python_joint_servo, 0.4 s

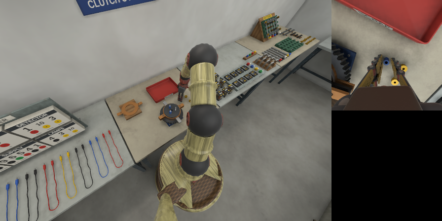R joints 36 25 34 85 0 37 -63, 512 -342 27, -1 1 -100, 46 -89 -1, 28. Torso joints 253. Camera 36 148 880, 44 -29 -85, -55 -83 0
arm.servo_j([0.621, 0.440, 0.589, 1.477, 0.007, 0.640, -1.107])
arm.gripper.move(0.028)
torso.move(0.253)

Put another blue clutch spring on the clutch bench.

arm.servo_j([0.619, 0.430, 0.585, 1.481, 0.007, 0.649, -1.105])
